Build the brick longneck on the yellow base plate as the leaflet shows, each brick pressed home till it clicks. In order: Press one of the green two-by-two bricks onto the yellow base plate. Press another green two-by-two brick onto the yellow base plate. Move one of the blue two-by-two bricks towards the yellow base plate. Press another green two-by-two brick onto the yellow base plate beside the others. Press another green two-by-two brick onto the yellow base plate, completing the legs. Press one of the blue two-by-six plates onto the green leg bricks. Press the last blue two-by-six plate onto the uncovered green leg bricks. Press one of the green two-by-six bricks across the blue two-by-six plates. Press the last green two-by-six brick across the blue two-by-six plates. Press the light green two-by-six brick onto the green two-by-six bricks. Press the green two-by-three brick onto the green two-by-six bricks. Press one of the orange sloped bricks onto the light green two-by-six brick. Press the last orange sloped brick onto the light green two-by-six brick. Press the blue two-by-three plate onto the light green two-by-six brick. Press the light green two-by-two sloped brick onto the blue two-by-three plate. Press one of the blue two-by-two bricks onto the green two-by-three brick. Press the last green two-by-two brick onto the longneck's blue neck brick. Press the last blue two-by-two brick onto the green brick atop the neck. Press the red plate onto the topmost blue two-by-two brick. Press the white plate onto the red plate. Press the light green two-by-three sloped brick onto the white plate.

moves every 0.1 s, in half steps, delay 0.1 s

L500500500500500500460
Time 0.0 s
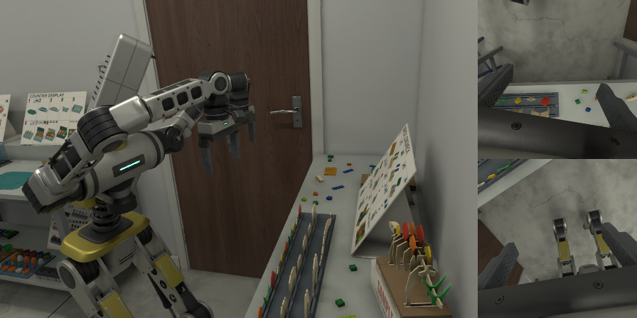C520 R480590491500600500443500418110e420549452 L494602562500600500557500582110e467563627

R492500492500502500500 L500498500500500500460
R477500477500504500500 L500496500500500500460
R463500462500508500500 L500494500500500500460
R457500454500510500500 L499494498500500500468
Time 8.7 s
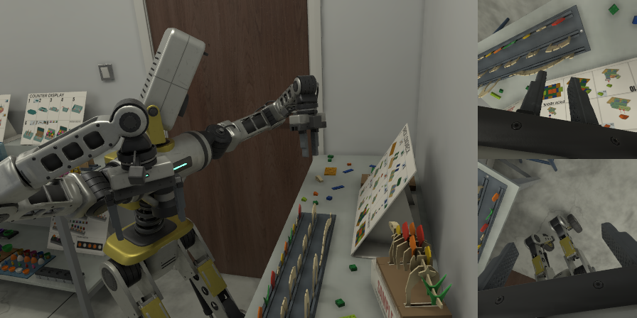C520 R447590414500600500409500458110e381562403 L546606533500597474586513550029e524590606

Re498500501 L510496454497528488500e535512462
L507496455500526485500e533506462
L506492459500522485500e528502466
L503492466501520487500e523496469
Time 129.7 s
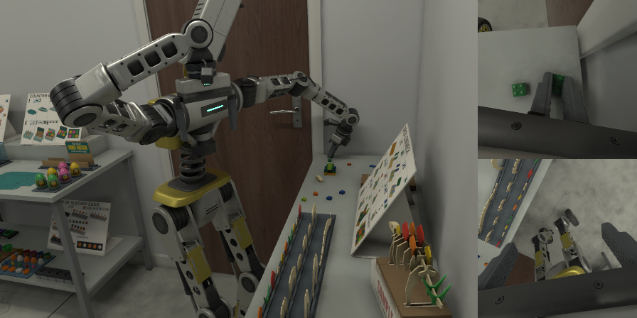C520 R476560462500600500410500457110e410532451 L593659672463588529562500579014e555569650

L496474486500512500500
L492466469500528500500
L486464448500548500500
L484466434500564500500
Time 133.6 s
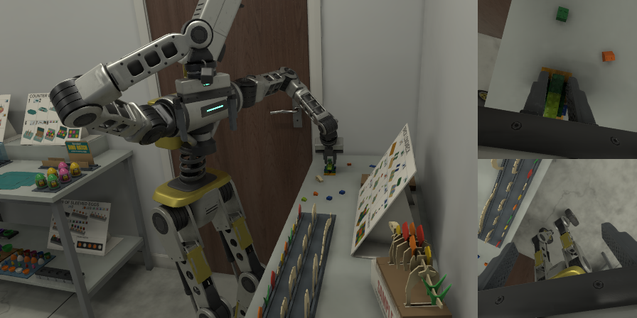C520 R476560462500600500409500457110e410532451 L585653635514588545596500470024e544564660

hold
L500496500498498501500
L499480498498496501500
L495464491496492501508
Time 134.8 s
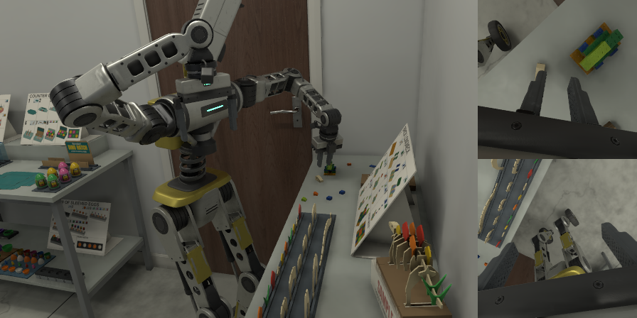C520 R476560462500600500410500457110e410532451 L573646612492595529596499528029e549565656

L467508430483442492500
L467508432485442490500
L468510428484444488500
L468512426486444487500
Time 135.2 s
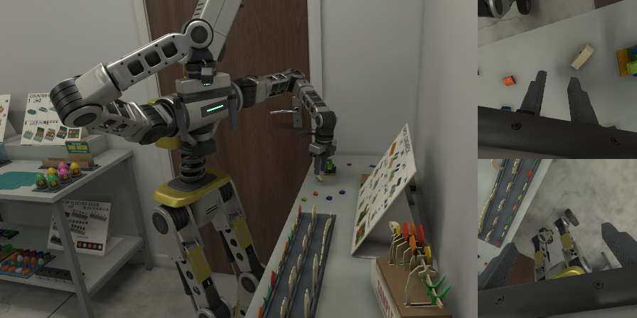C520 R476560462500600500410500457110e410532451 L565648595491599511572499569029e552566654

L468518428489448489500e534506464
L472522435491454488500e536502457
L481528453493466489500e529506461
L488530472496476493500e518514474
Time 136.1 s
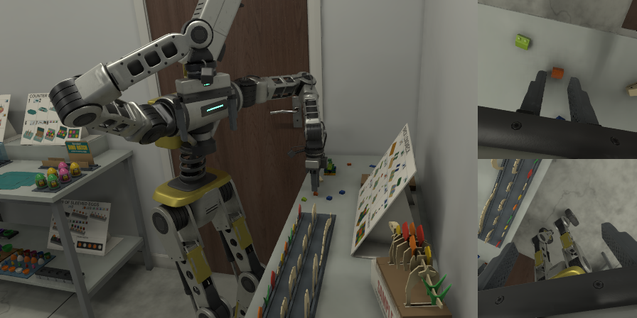C520 R476560462500600500409500457110e410532451 L557655578500600500537500593029e561569643

L500526500500494500500
L500528500
L500520500
L500512500
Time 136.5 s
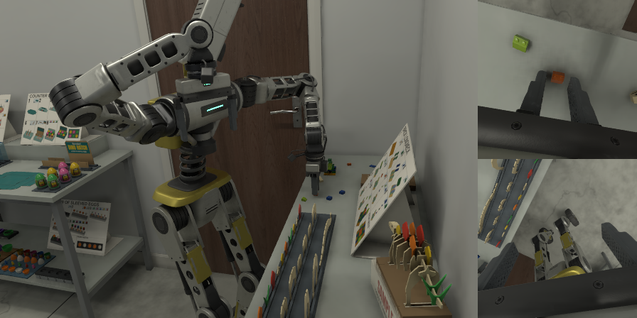C520 R476560462500600500410500457110e410532451 L557659578500600500534500594029e561570641

L500506500500500500471
hold
hold
hold
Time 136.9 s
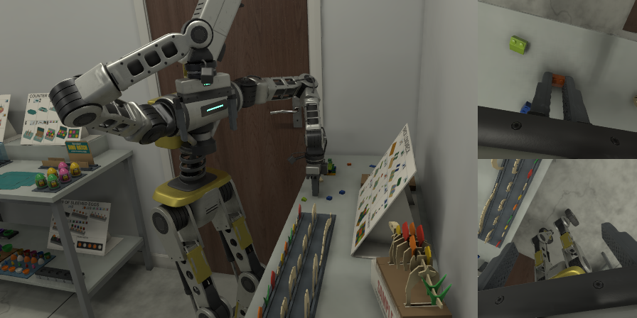C520 R476560462500600500410500457110e410532451 L557661578500600500534500594015e562571641

L501496502
L504484507500506500500
L509472518500514500500
L521470540500530500500
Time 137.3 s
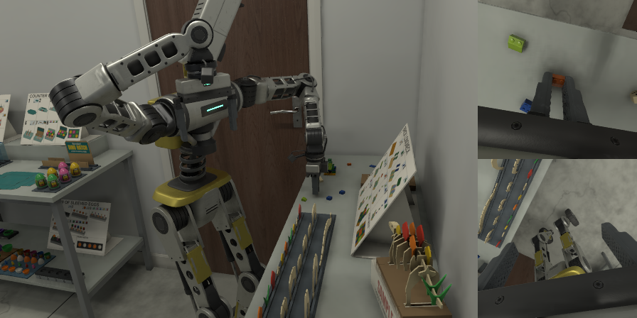C520 R476560462500600500410500457110e410532451 L558659579500600500537500593015e561570642

L531470560500546500500
L535472569500558500500
L537474569500564500500
L537476567500566500500
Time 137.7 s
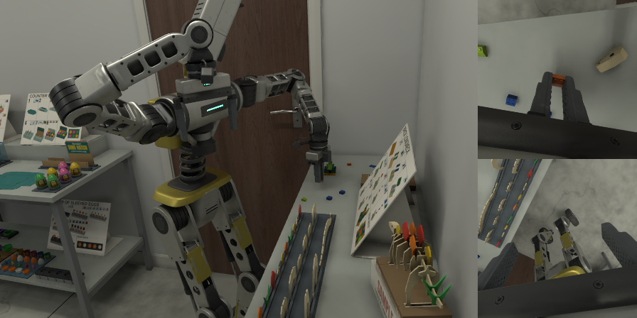C520 R476560462500600500410500457110e410532451 L564652592500600500567500574015e552566654

L534476565500568500500
L532476566502568499500
L532478566502568499500e456494530
L535480567500568500500e458500528
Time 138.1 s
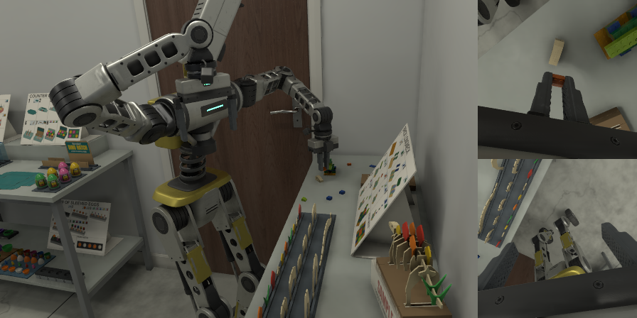C520 R476560462500600500410500457110e410532451 L572647606500600500594500533015e541563663

L537484569500568500500e461500523
L537492569500562500500
L534502565501554498500
L523514548501540498500
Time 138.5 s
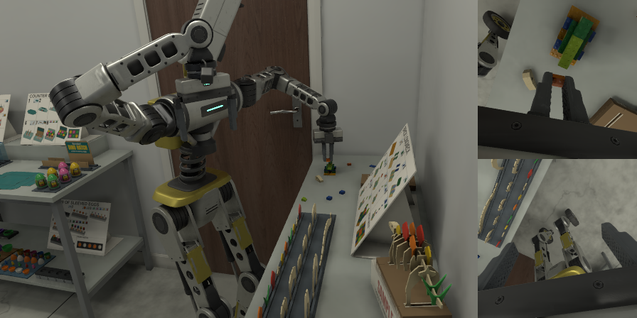C520 R476560462500600500410500457110e410532451 L580644620499600500599501487015e533563667

L514522527500526500500
L507518511500514500500
L502508501
L500502500
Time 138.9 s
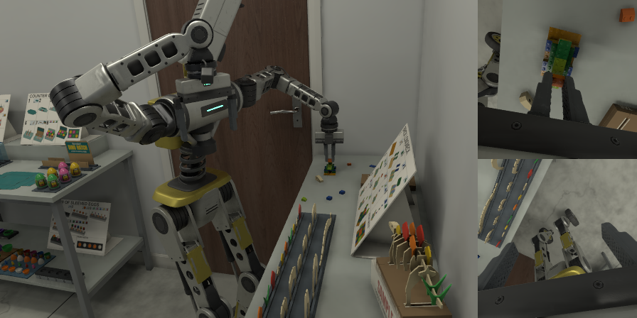C520 R476560462500600500410500457110e410532451 L582648626500600500595500470014e532562668

hold
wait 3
L498500499
hold
L499500498
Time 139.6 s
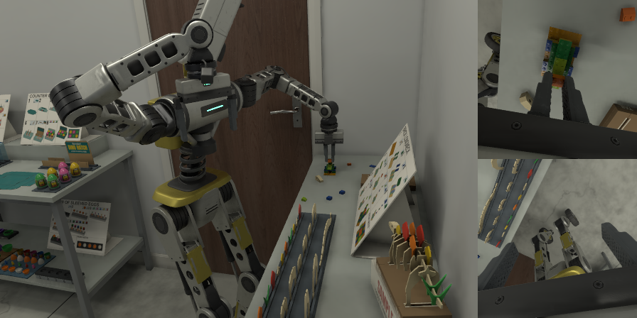C520 R476560462500600500410500457110e410532451 L582648626500600500596500470014e532562668

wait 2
L500508500
L500514500
L501516502
L501512502
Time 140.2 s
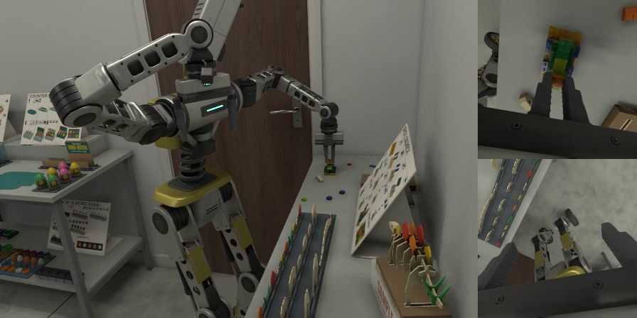C520 R476560462500600500410500457110e410532451 L582649625500600500596500470014e533562667

L500512500
L500510500
L500506500
L500506500
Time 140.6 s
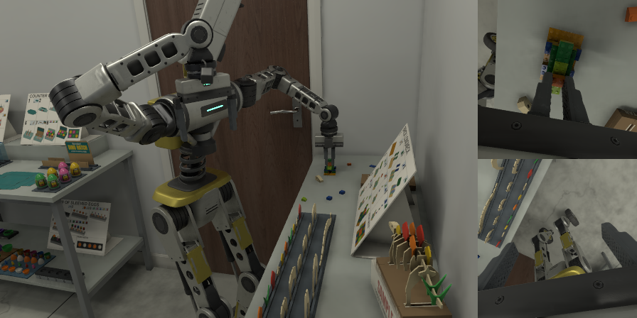C520 R476560462500600500410500457110e410532451 L582652626500600500596500470014e534562667

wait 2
L500500500
L500494500
hold
L500498500
L500506500
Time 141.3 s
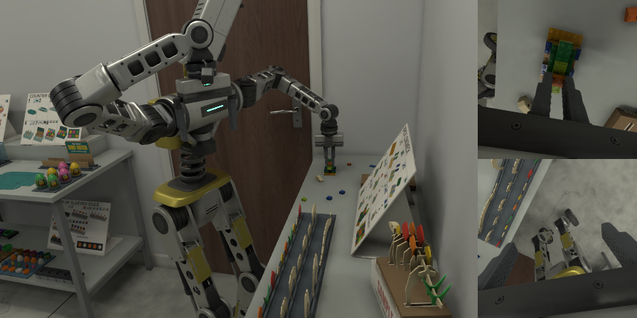C520 R476560462500600500409500457110e410532451 L582651626500600500596500470014e534562667

L500510500
L500508500
hold
hold
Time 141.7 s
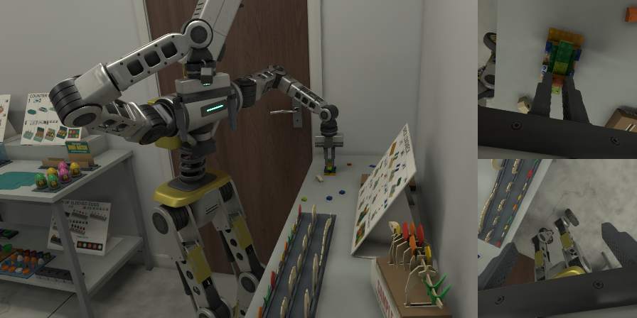C520 R476560462500600500410500457110e410532451 L582652626500600500596500470014e534562667

L500500500
L500494500
hold
L500498500498500501500
L500506500
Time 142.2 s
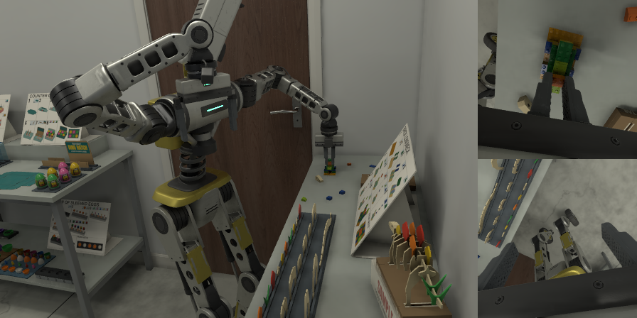C520 R476560462500600500410500457110e410532451 L582651626500600500596500470014e534562667

L500510500500500500500
L500508500502500499500
hold
hold
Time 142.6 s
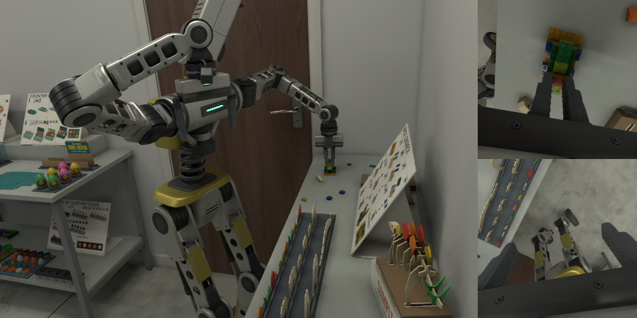C520 R476560462500600500410500457110e410532451 L582652626500600500596500470014e534562667

L500500500
L500496500
L500494500
L500498500502500501500
